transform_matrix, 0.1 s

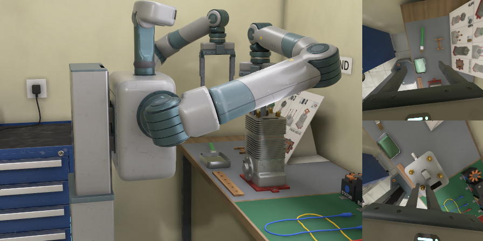R 449 67 1117, 0 0 -100, 71 -70 0, 22. L 421 434 1165, 0 0 -100, 100 -2 0, 108. Base. Camera -190 -1444 1428, 23 95 -21, 97 -24 0
right matrix: 0.701 0.713 0.002 0.449 0.713 -0.701 0.003 0.067 0.003 0.000 -1.000 1.117; gripper: 0.022
left matrix: 0.021 1.000 0.003 0.421 1.000 -0.021 0.002 0.434 0.002 0.003 -1.000 1.165; gripper: 0.108
base: 0.000 0.000 0.000

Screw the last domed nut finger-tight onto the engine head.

right matrix: 0.695 0.719 0.001 0.449 0.719 -0.695 0.002 0.067 0.002 0.000 -1.000 1.117
left matrix: 0.021 1.000 0.003 0.421 1.000 -0.021 0.003 0.434 0.003 0.003 -1.000 1.165
